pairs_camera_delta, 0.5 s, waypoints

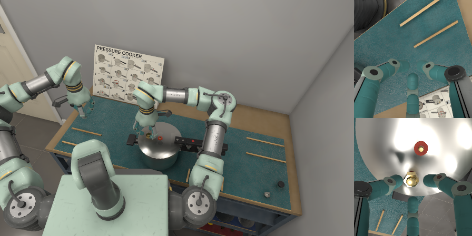R -129 63 966, -7 64 76, -36 70 -62, 36, tips 0 -26 146, 23 13 147, -22 13 146. L -409 -22 963, -7 64 76, -96 -25 12, 13, tips 0 15 147, 12 -7 146, -13 -8 147. Base. Camera 976, 7 -64 -76

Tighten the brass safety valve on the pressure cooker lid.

R: position x=+1 y=+8 z=+12 rotation rx=+0.0 ry=+0.1 rz=+0.1 grip=-1 thumb thumb_x=+0 thumb_y=+0 thumb_z=+0 index index_x=+0 index_y=+0 index_z=+0 middle middle_x=+0 middle_y=-1 middle_z=+0 | L: position x=+0 y=+0 z=+0 rotation rx=+0.2 ry=-0.2 rz=+0.1 grip=+1 thumb thumb_x=+0 thumb_y=+0 thumb_z=+0 index index_x=+0 index_y=+0 index_z=+0 middle middle_x=+0 middle_y=+0 middle_z=+0 | base forward=+0 left=+0 turn_left=+0.0
